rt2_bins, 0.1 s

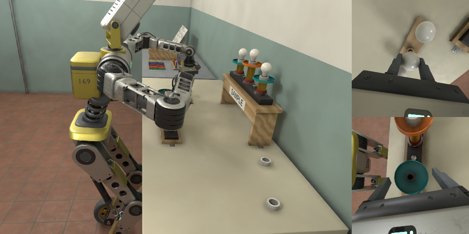R 297 -70 123, -13 50 -86, 97 25 0, 110. L 445 408 87, 1 0 -100, -96 -27 0, 43. Base. Camera 153 -1155 618, 13 89 -43, 99 -12 7

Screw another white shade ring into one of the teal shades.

0 134 117 133 130 128 118 33 124 120 145 128 128 143 169 128 128 128
